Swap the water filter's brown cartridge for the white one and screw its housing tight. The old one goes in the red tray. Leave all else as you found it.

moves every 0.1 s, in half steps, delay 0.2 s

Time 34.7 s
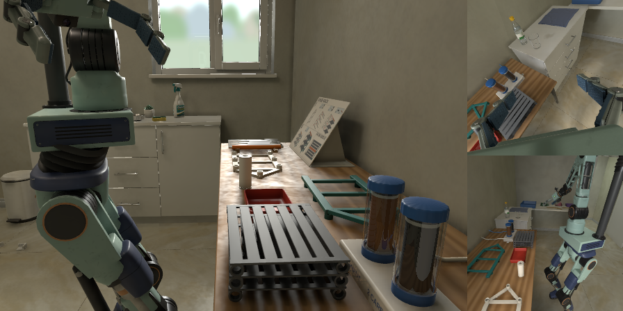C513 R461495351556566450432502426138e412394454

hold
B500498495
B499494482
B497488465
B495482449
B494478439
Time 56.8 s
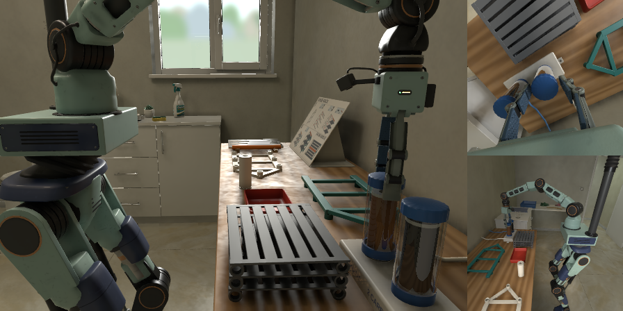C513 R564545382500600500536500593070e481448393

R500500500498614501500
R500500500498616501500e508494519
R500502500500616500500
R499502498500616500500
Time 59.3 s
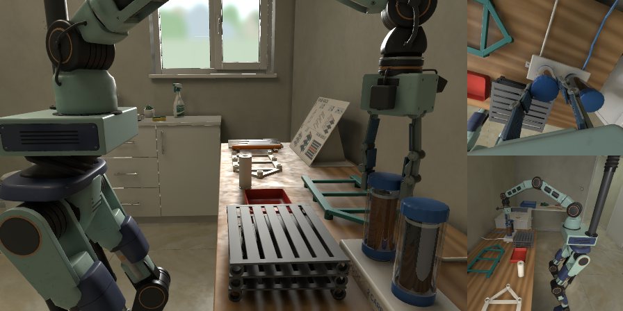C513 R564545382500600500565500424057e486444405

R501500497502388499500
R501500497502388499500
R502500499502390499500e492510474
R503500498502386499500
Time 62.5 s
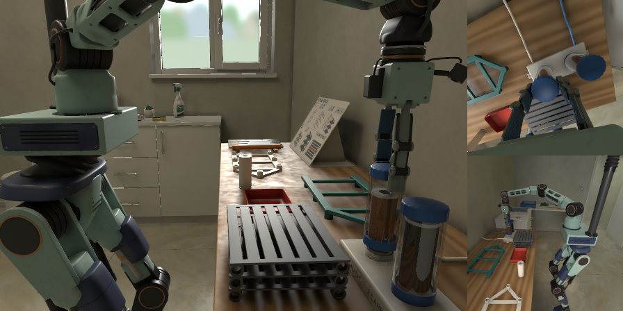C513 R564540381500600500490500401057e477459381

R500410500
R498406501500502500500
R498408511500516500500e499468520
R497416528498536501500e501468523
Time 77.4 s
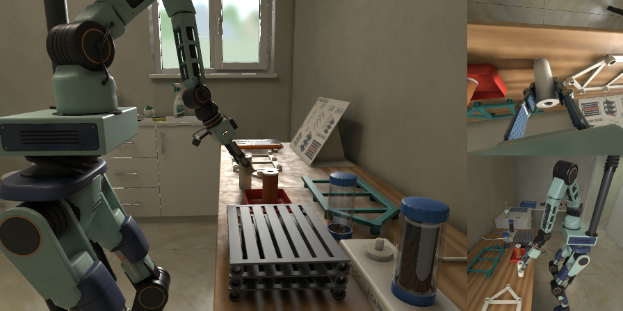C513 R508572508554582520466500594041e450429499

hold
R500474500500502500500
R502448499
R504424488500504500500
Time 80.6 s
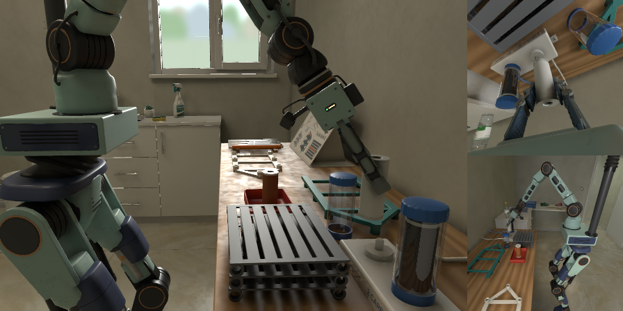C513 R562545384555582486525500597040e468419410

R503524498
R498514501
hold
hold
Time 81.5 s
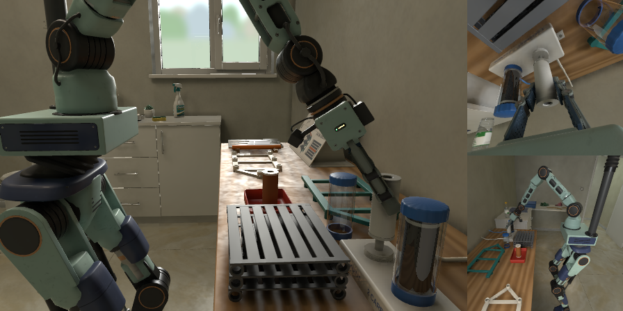C513 R564551381556582485526500597040e474426408

R500510500
R500510500
R500508500
R500508500
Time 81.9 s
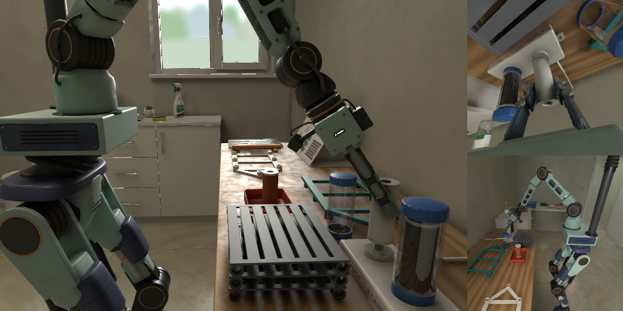C513 R564554381556582485526500597040e475427409

R500510500
R500510500
R500510500
R500508500
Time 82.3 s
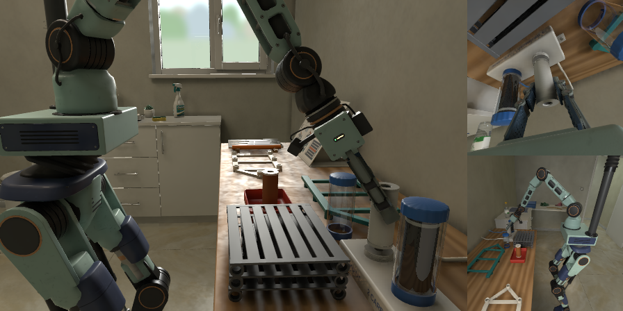C513 R564556381556582485526500597040e477428409

R500508500e507506507
R500508500e507506507
R500506500e505504504
Re503502501
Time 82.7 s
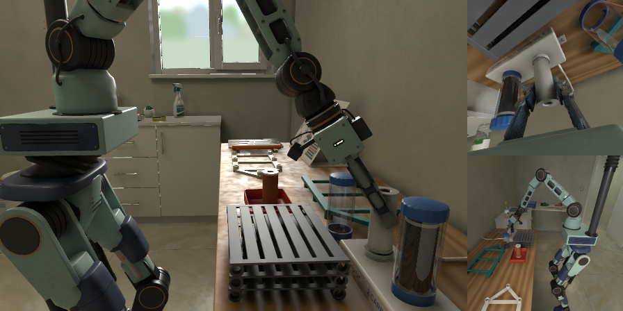C513 R564558381556582485526500597040e478429410

hold
hold
hold
R498502501500500500529
hold
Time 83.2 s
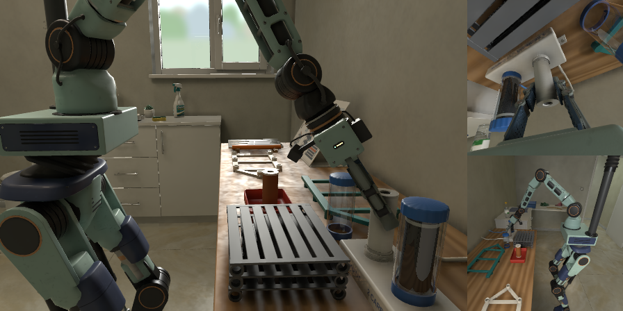C513 R564558381556582485526500597040e479430411

hold
hold
hold
hold
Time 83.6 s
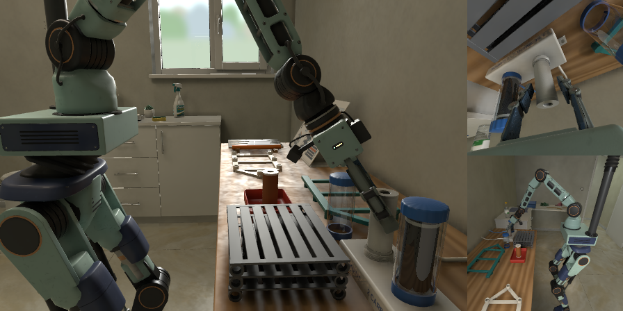C513 R564559381556582485526500597067e479430411

R500496500
R491474501
R482448505
R476428506
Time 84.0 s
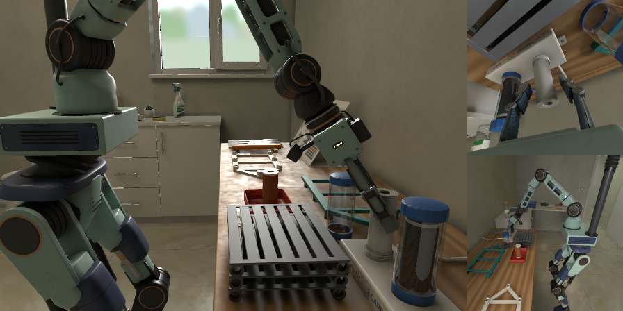C513 R564558382556582485526500597070e478430411

R473422513499496503506
R478434531486468519500
R485450553471438533500
R496470563468424538500
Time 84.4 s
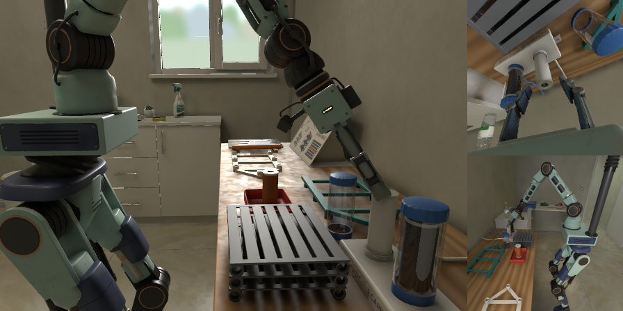C513 R558541386552584486516506599076e465417408

R502484568469416540500
R503496567476412540500
R505502566480410539500
R504506564485410536500
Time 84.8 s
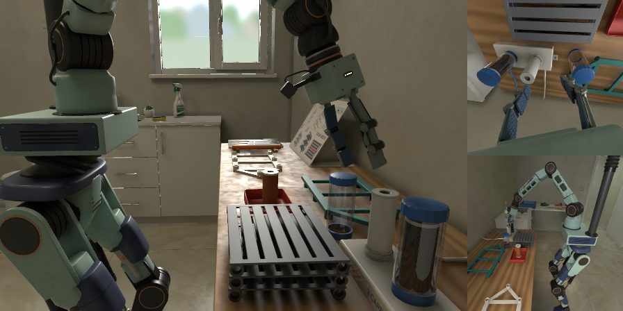C513 R557537398535593490462524589076e462419401

R506508568489408534500e550564482
R506512563495414529500e551564490
R506516556499426524500e550558503
R504520546500442519500
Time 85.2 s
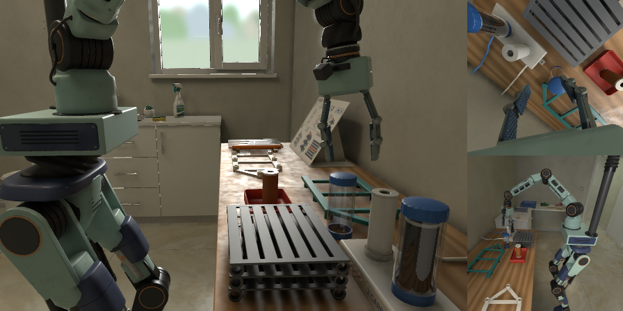C513 R559539414511599498407511535076e473434395

R501522535502458513500
R500514519503478508500
hold
hold
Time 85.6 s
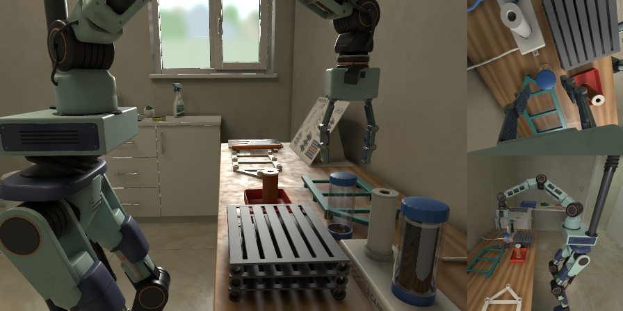C513 R559542421500600500400500505076e480441397

hold
R499522498
R497544499499500498500
R497556499
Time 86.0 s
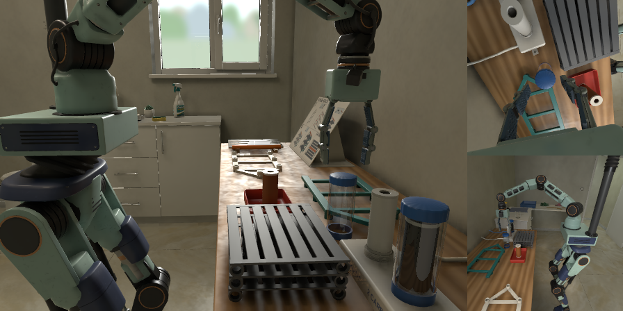C513 R559543421500600501400500504076e481442397

R500550500
R499542498
R500530500
R498516501
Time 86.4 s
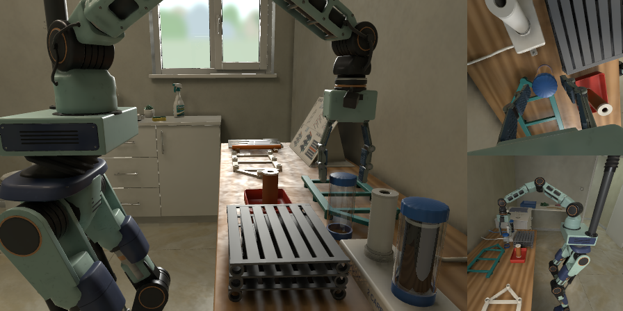C513 R559554421500600500400500503076e483447397

hold
hold
hold
R500500500500500500466
hold
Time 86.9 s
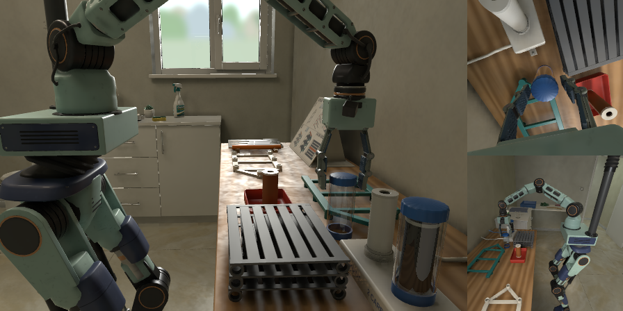C513 R559557421500600500400500504076e484448397

hold
hold
hold
hold
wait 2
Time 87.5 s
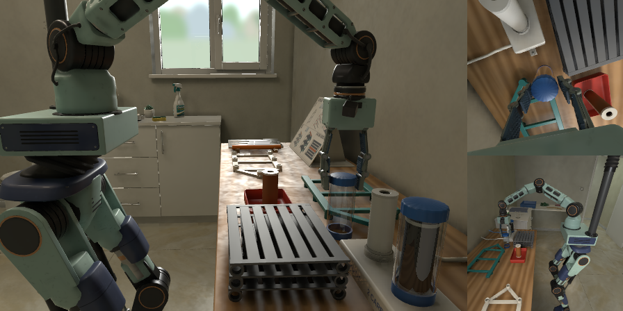C513 R559557421500600500400500504058e484448397

hold
hold
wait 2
R502476499500496500500
R501452497500490500500e488482496
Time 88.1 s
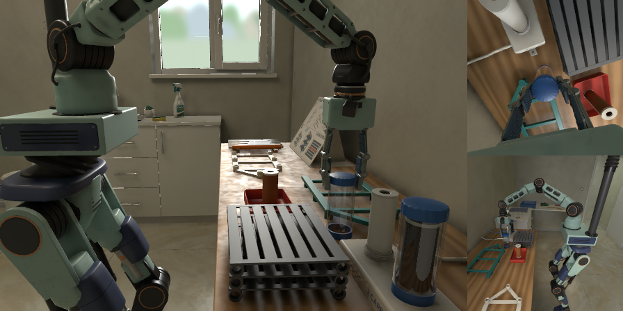C513 R559557421500600500400500504057e484448397

R500428493500476500500e482476490
R503418486500462500500e479474490
R505408475500450500500e478476488
R505406463500442500500e477480484
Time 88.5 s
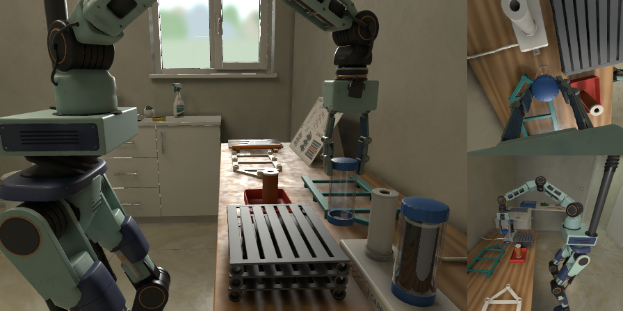C513 R559546420501600500400501491057e481445396

R507406452500436500500
R509412444500432500500
R509420437500430500500
R510426431500430500500
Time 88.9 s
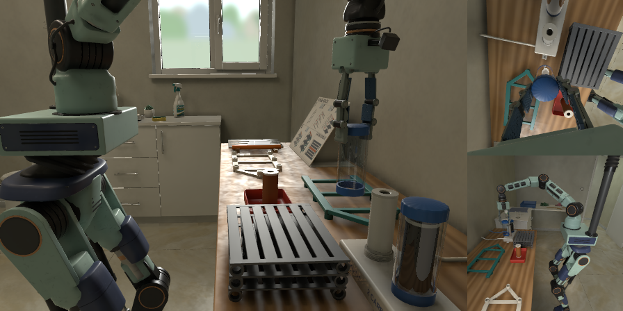C513 R560525411501600500414500448057e476440393

R510434424500434500500
R511444419500436500500
R510464417500444500500
R509486427500456500500
